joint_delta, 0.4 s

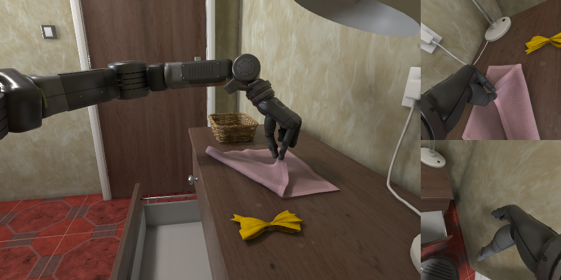R joints 155 9 -83 98 -74 97 -89, 364 65 1114, 0 0 -100, 100 0 0, 96, tips 15 -12 123, 21 106 124, 4 106 125, -13 107 122, -28 104 102. L joints 76 98 -60 70 112 -60 -33, 423 694 858, 3 0 -100, -100 1 -3, 0, tips 14 -36 125, 17 -50 125, 7 -44 64, -10 -41 57, -21 -41 52. Torso joints 144. Camera 619 141 1088, -56 76 -32, 81 59 -1

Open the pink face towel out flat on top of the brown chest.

L501508504512500495508501t502484495i502513495m500499499r499499499l500499499
